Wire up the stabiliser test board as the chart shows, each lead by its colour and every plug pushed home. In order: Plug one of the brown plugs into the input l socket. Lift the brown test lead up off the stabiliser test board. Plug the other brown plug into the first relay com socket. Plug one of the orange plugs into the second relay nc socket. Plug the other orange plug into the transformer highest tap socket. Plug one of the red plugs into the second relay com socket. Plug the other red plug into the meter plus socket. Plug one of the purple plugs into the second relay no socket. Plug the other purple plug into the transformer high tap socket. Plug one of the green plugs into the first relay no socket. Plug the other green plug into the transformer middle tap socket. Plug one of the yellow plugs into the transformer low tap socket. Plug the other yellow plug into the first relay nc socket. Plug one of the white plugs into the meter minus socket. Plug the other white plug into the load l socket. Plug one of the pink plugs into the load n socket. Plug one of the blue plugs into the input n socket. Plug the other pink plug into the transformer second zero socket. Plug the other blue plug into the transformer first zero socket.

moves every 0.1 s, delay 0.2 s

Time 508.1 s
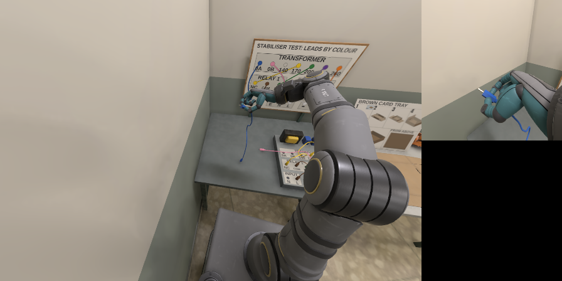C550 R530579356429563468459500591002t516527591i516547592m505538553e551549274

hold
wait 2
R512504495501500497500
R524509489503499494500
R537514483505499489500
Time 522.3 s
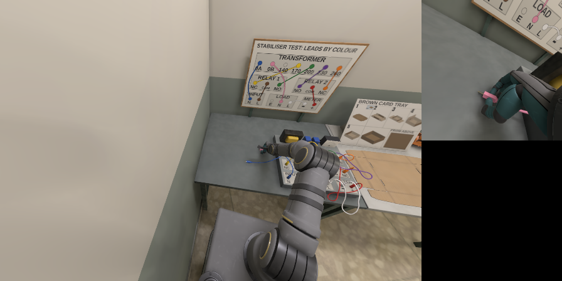C550 R586690389476596512546500589002t515527589i516547591m505536560e577588306

hold
hold
R500486500m500500498
R500472502500500499500
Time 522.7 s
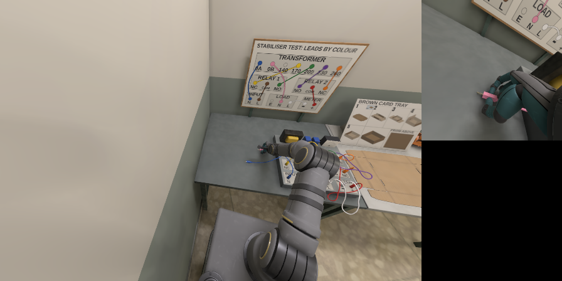C550 R586690389476596512546500589001t514528590i518547592m505536556e577588306

R499457507497500495500
R499448513494499490500t502511494i500488492m500501498
R501440516491498483500
R506436515489497478500e464477499
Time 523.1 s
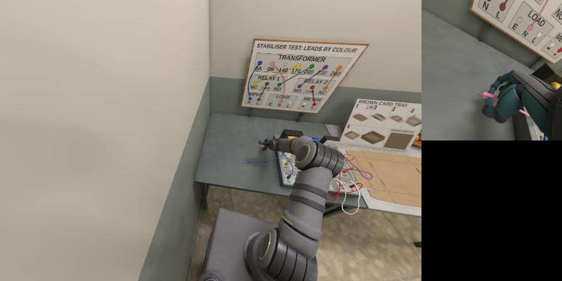C550 R586679391480597510546500589001t514528590i518547592m505537555e575583305

R517439504488497474500
R529446491487498472500
R539456479486498471500
R545466473486497470500
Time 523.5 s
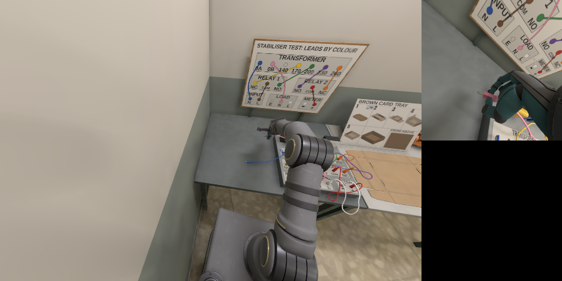C550 R591658394507600497543500590002t515528590i517547592m505538553e563574304

R551477471486497470500
R555487471486497469500
R559501473487497470500
R558514475488497471500
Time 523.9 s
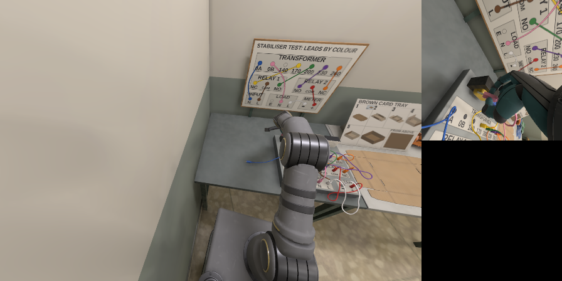C550 R608646384542589482540500592002t515528590i517547592m505538553e556568301

R546531481489498475500t503511495
R530544488491498479500
R515549494494498485500e481549526
R506547498497498491500e488543519
